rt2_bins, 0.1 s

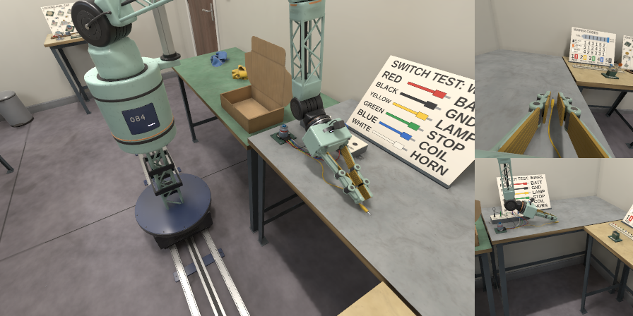R 838 491 45, 91 -9 -41, -10 -100 0, 19. Base. Camera 1082 -14 613, -68 31 -67, 47 88 -6

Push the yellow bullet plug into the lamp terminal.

0 130 128 124 128 128 128 227 128 128 128
